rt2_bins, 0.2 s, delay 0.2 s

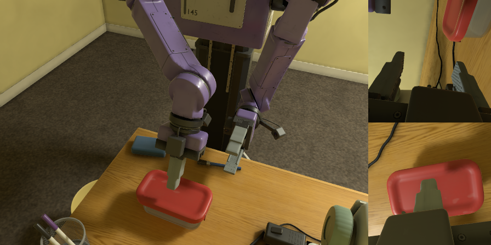R 635 91 119, 43 -1 -90, -2 -100 0, 0. L 522 190 118, 99 -3 -16, -16 0 -99, 70. Camera 1021 254 652, -71 -26 -65, -37 93 2

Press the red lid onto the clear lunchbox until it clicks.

0 128 128 123 128 128 128 255 128 128 128 128 129 128 65
